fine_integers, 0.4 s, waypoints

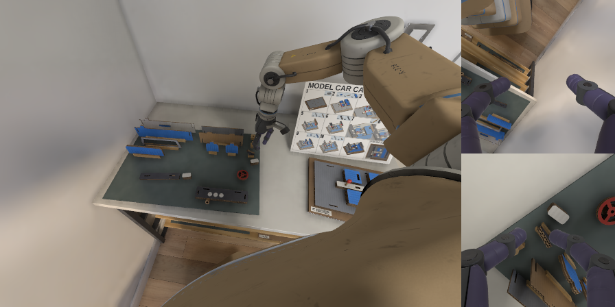R 423 -395 103, -1 0 -100, -25 97 0, 24, tips 0 -21 146, 0 20 147. L 180 297 503, 0 1 -100, 4 100 1, 60, tips 0 39 146, 0 -38 146. Base. Head -31 52. Camera 80 -40 650, 53 -32 -78, -52 -85 0
42346,-39524,10318,3994,-31087,19,2382,0,-2072,14643,0,1970,14681,17955,29691,50327,667,31380,123,5972,0,3856,14583,0,-3776,14639,0,0,0,-5492,8996

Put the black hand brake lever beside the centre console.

45440,-37321,8454,12797,-28692,-12,2394,0,-2117,14649,0,1958,14685,17970,29724,50319,670,31391,122,6024,0,3875,14585,0,-3809,14642,1,2,1,-5486,8995
